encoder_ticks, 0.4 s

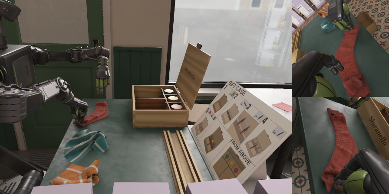R joints 93 51 -103 136 58 -55 49, 356 -84 829, -3 -2 -100, 69 73 -4, 0, tips 14 41 125, 17 50 125, 6 51 126, -10 43 56, -22 42 51. L joints 74 52 -64 104 106 -75 -38, 439 153 894, 0 0 -100, -6 100 0, 62, tips 15 -8 125, 24 -86 125, 6 -86 125, -10 -40 66, -21 -39 60. Torso joints 311. Base. Camera 591 -1037 1347, 9 92 -38, 100 -8 4
3109,2625,872,3590,2711,1424,2601,0,14,41,125,17,50,125,6,51,126,-10,43,56,-22,42,51,2889,2640,1315,3228,3250,1194,1613,62,15,-8,125,24,-86,125,6,-86,125,-10,-40,66,-21,-39,60,311,0,0,2048

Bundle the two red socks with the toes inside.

3173,2535,895,3505,2889,1350,2547,0,19,73,111,20,35,119,5,36,117,-10,43,56,-21,42,51,2889,2640,1316,3229,3251,1194,1613,62,15,-9,125,24,-86,126,6,-86,125,-10,-40,66,-21,-39,59,311,0,0,2048
